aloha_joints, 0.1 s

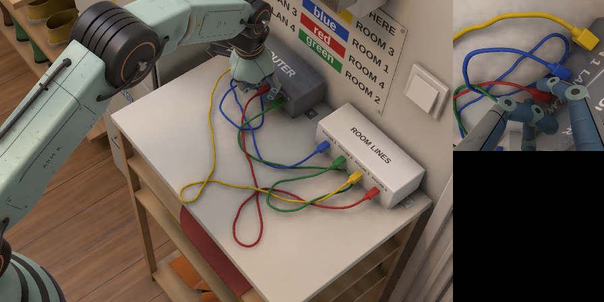R joints -24 52 65 -6 49 14, 604 270 42, 13 3 -99, 97 22 13, 33, tips 0 28 101, 19 11 147, -20 12 148. Torso joints 291. Base. Camera 156 -559 1149, 24 53 -82, 91 -42 0
[-0.422, 0.913, 1.134, -0.103, 0.858, 0.251, 0.23, 0.000, 0.028, 0.101, 0.019, 0.011, 0.147, -0.020, 0.012, 0.148, 0.291, 0.000, 0.000, 0.000]

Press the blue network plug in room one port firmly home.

[-0.422, 0.910, 1.139, -0.103, 0.857, 0.252, 0.23, 0.000, 0.028, 0.103, 0.019, 0.011, 0.147, -0.020, 0.012, 0.147, 0.291, 0.000, 0.000, 0.000]
